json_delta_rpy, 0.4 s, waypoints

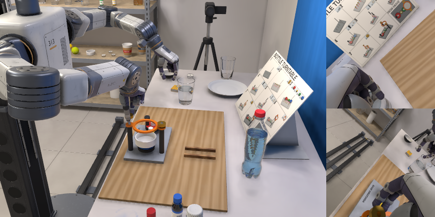R 382 -71 164, 0 1 -100, -10 99 1, 21, tips 14 28 124, 24 63 125, 6 64 125, -10 43 55, -22 42 51. L 470 308 152, 0 0 -100, -99 14 0, 14, tips 15 -26 124, 15 -68 126, 6 -43 74, -9 -40 66, -21 -39 59. Camera 632 -1004 689, -13 88 -46, 99 14 0

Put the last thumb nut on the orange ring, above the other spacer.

{"right": {"position": {"x": 0.1, "y": -0.8, "z": -8.9}, "grip": 0.07, "thumb": {"thumb_x": 2.1, "thumb_y": 15.9, "thumb_z": -4.2}, "index": {"index_x": -2.0, "index_y": -8.8, "index_z": -2.4}, "middle": {"middle_x": -0.4, "middle_y": -7.0, "middle_z": -2.5}, "ring": {"ring_x": -0.1, "ring_y": 0.3, "ring_z": -0.2}, "little": {"little_x": 0.9, "little_y": -1.4, "little_z": 1.3}}, "left": {"position": {"x": 0.4, "y": -0.3, "z": 0.4}, "rotation": {"roll": 0.0, "pitch": 0.0, "yaw": -0.5}, "grip": 0.14, "thumb": {"thumb_x": 0.1, "thumb_y": -0.7, "thumb_z": 0.0}, "index": {"index_x": 0.8, "index_y": 0.7, "index_z": 0.0}, "middle": {"middle_x": -0.1, "middle_y": -0.2, "middle_z": -0.6}, "ring": {"ring_x": -0.1, "ring_y": -0.1, "ring_z": -1.3}, "little": {"little_x": 0.5, "little_y": 0.0, "little_z": -0.9}}}
